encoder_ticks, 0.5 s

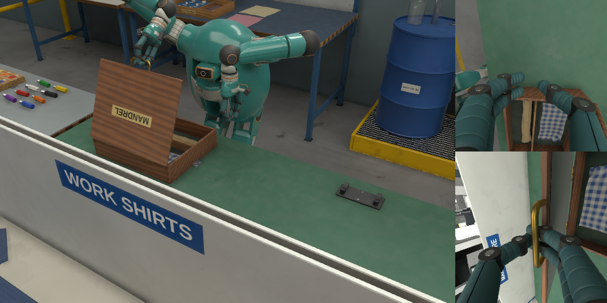R joints 153 51 -97 105 -97 77 89, 541 -29 396, 77 -3 -63, -63 2 -77, 0, tips 0 -1 142, 12 1 145, -12 2 144. L joints 129 87 -98 107 -67 88 41, 451 305 217, -1 0 -100, 100 -3 -1, 18, tips 0 18 146, 12 -17 147, -12 -17 147. Torso joints 441. Base. Camera 1636 1019 983, -71 -44 -56, -52 86 -2
3786,2631,940,3245,949,2919,3060,0,0,-1,142,12,1,145,-12,2,144,3511,3041,929,3267,1281,3052,2518,18,0,18,146,12,-17,147,-12,-17,147,441,0,0,2048

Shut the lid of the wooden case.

3756,2638,1033,3450,1017,2999,3241,0,0,17,130,12,-16,135,-12,-14,135,3509,3042,928,3270,1280,3050,2519,18,0,19,146,12,-17,147,-12,-18,147,442,0,0,2048
